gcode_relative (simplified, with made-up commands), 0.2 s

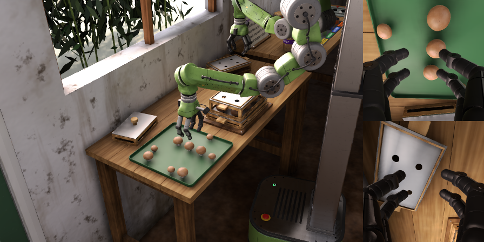R 429 -396 131, 0 0 -100, -96 26 0, 54, tips 18 -35 147, 18 35 147, -18 35 147, -18 -35 147. L 441 346 78, 0 -1 -100, 26 96 -1, 45, tips 19 31 146, 18 -31 147, -18 -31 146, -18 31 147. Base. Camera -37 1559 960, 33 -78 -54, -93 -36 -5

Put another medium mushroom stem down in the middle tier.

T1 G91 G1 X0.0 Y0.4 Z0.1 A0.0 B0.0 C0.0 S53.7
T2 G91 G1 X-2.7 Y18.9 Z-11.2 A0.0 B0.0 C0.0 S45.9
